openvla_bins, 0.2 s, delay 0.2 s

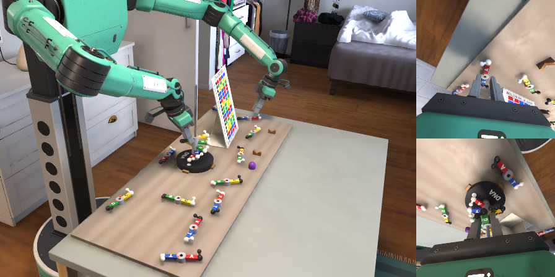R -68 -1 1360, 30 74 61, -49 -43 76, 21. L 213 -131 1735, -39 83 40, 11 48 -87, 21. Base. Camera 770, 3 -88 -48

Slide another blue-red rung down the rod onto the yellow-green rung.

128 122 125 128 128 128 49 128 128 128 128 128 128 48 128 128 128
